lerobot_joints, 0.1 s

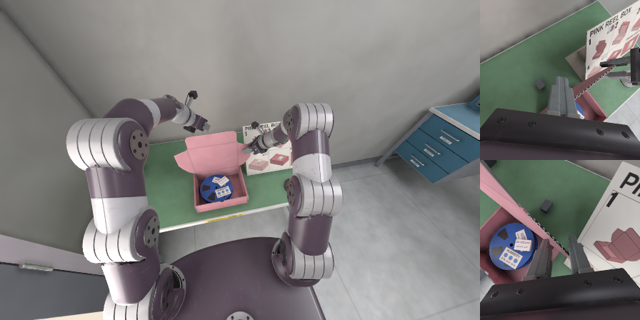R joints 13 35 12 98 78 36 55, 576 -173 220, 48 48 -73, 71 -70 1, 30. L joints -10 34 -5 88 39 36 118, 612 10 365, 46 -45 -77, -70 -71 0, 0. Torso joints 809. Base. Head -12 50. Camera 20 -18 820, 63 -13 -77, -21 -98 0
{"right_j1.pos": 12.5, "right_j2.pos": 34.7, "right_j3.pos": 12.1, "right_j4.pos": 97.7, "right_j5.pos": 77.8, "right_j6.pos": 35.8, "right_j7.pos": 55.2, "right_grip.pos": 32, "left_j1.pos": -9.8, "left_j2.pos": 33.8, "left_j3.pos": -5.1, "left_j4.pos": 87.6, "left_j5.pos": 39.2, "left_j6.pos": 35.5, "left_j7.pos": 118.1, "left_grip.pos": 0, "t1.pos": 808.6, "forward.pos": 0.0, "left.pos": 0.0, "turn_left.pos": 0.0, "pan.pos": -12.0, "tilt.pos": 50.0}

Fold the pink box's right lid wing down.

{"right_j1.pos": 12.0, "right_j2.pos": 32.2, "right_j3.pos": 14.3, "right_j4.pos": 100.5, "right_j5.pos": 81.5, "right_j6.pos": 35.1, "right_j7.pos": 51.3, "right_grip.pos": 21, "left_j1.pos": -10.4, "left_j2.pos": 34.6, "left_j3.pos": -4.1, "left_j4.pos": 88.1, "left_j5.pos": 41.6, "left_j6.pos": 33.1, "left_j7.pos": 115.8, "left_grip.pos": 0, "t1.pos": 808.5, "forward.pos": 0.0, "left.pos": 0.0, "turn_left.pos": 0.0, "pan.pos": -11.9, "tilt.pos": 50.0}
